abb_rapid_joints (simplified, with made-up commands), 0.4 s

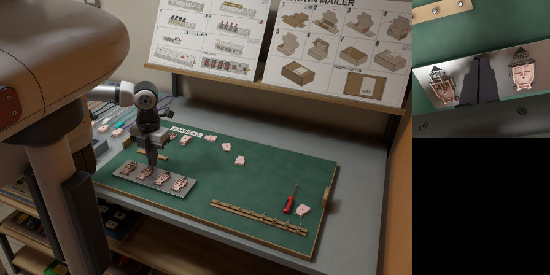R joints -73 93 97 131 92 82 122, 596 51 858, 0 -1 -100, 0 -100 1, 0. Torso joints 635. Base. Camera -130 -481 1505, 76 37 -54, 43 -90 0
MoveAbsJ [-73.4,93.2,97.4,131.2,92.2,82.2,122.5], v10, fine, tool0;
g_MoveTo 0.4;
Set_torso [634.8];
Set_base [0.0,0.0,0.0];

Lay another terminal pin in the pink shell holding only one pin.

MoveAbsJ [-73.2,92.6,98.6,130.9,93.3,81.7,122.4], v20, fine, tool0;
Set_base [-0.2,0.1,0.0];
